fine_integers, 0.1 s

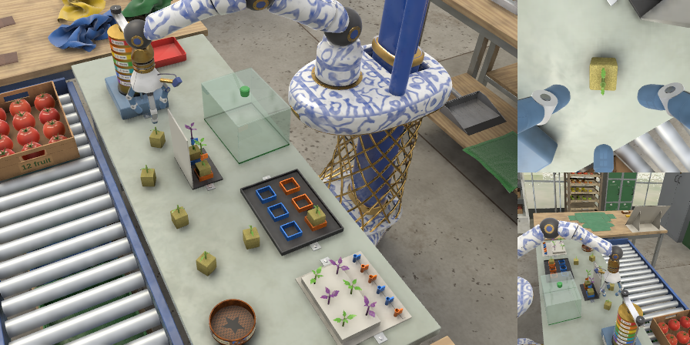R 638 -84 129, 0 0 -100, 92 38 -1, 62, tips 0 -39 147, 34 20 146, -34 19 146. Base. Camera 905 1181 1105, -31 -64 -70, -90 44 0
63812,-8421,12945,-17459,-26097,99,6198,0,-3889,14651,3380,1954,14627,-3389,1937,14630,0,0,0

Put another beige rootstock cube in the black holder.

63761,-8311,9412,-17480,-26156,77,6208,0,-3897,14649,3391,1952,14621,-3400,1934,14624,-7,4,0
